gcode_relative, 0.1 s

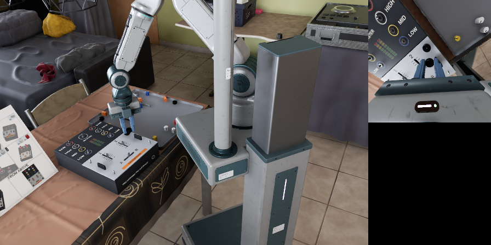R 263 379 124, 1 -1 -100, -1 -100 1, 22. Base. Camera -800 528 842, 78 -28 -56, -37 -93 -6

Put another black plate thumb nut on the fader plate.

G91 G1 X-10.5 Y22.8 Z-0.4 A0.0 B-0.1 C11.8 S0.0
